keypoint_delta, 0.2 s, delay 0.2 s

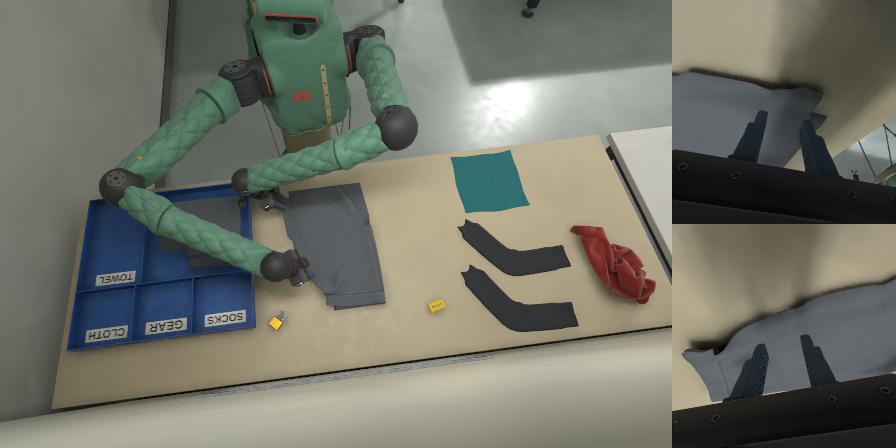R -123 1174 311, 35 91 21, -43 -4 90, 38. L -229 1178 566, 41 91 9, -21 0 98, 38. Base. Camera 1237, -2 93 37, 100 2 0

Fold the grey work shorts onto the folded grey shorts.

R513535461533479519524484514 L487531490533481506533481506 B500500500
